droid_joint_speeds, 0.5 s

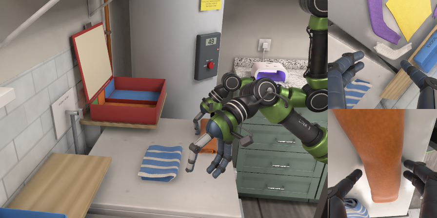R joints 0 -16 120 11 -63 -172, 430 -163 23, 2 28 -96, -100 6 0, 79, tips 0 -48 145, 12 48 147, -12 48 147. L joints -1 -13 139 -41 -69 -145, 463 324 194, 36 31 -88, 68 56 47, 69, tips 0 43 145, 12 -42 147, -12 -43 147. Torso joints 670. Base. Camera 488 916 628, 11 -90 -42, -99 -13 1

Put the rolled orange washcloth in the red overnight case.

[0.00, 0.00, 0.00, 0.00, 0.00, 0.00, 0.48, 0.000, 0.015, 0.000, 0.000, -0.014, 0.000, 0.000, -0.015, 0.000, 0.00, 0.00, 0.00, 0.00, 0.00, 0.00, 0.45, 0.000, 0.000, 0.000, 0.000, 0.000, 0.000, 0.000, 0.000, 0.000, 0.000, 0.000, 0.000, 0.000]
